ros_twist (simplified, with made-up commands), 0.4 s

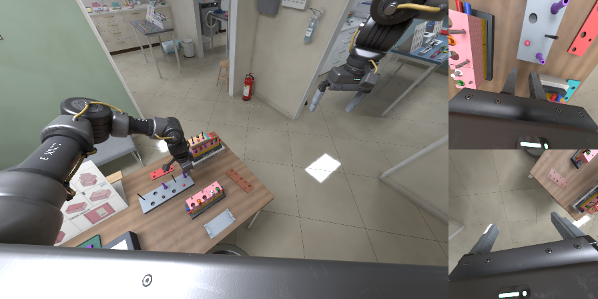R 560 -337 1315, 0 0 -100, 0 100 0, 110. L 514 212 938, -1 0 -100, 80 60 -1, 25. Base. Camera 126 3 1620, 62 3 -78, 4 -100 0

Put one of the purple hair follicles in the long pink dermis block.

right_twist: {linear: {x: 0.000, y: 0.000, z: 0.000}, angular: {x: 0.00, y: 0.00, z: 0.00}}
right_gripper: {position: 0.110}
left_twist: {linear: {x: 0.058, y: 0.084, z: -0.050}, angular: {x: 0.00, y: 0.00, z: 0.00}}
left_gripper: {position: 0.025}
cmd_vel: {linear: {x: 0.000, y: 0.000}, angular: {z: 0.000}}
